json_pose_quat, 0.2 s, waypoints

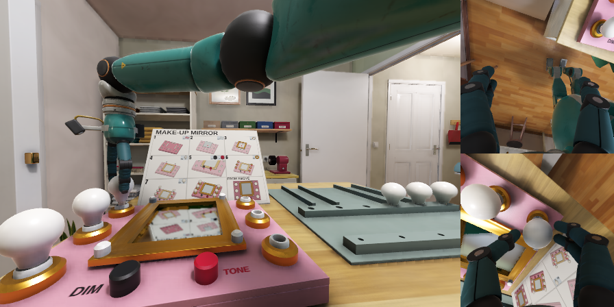R 588 82 102, 0 0 -100, 92 39 0, 52, tips 0 -36 146, 12 34 146, -12 34 146. L 320 301 218, 0 0 -100, 0 -100 0, 126, tips 0 75 145, 12 -74 147, -12 -74 147. Base. Head -20 2. Camera 186 -31 177, 94 -34 -3, -34 -94 0
{"right": {"position": [0.588, 0.082, 0.102], "rotation": [0.000, 0.554, 0.833, 0.002], "gripper": 0.052, "thumb": [0.000, -0.036, 0.146], "index": [0.012, 0.034, 0.146], "middle": [-0.012, 0.034, 0.146]}, "left": {"position": [0.320, 0.301, 0.218], "rotation": [0.000, 1.000, 0.000, 0.000], "gripper": 0.126, "thumb": [0.000, 0.075, 0.145], "index": [0.012, -0.074, 0.147], "middle": [-0.012, -0.074, 0.147]}, "base": [0.000, 0.000, 0.000], "head": [-0.346, 0.028]}

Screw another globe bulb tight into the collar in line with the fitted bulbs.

{"right": {"position": [0.588, 0.082, 0.103], "rotation": [0.000, 0.438, 0.899, 0.002], "gripper": 0.042, "thumb": [0.000, -0.028, 0.146], "index": [0.012, 0.026, 0.146], "middle": [-0.012, 0.026, 0.146]}}
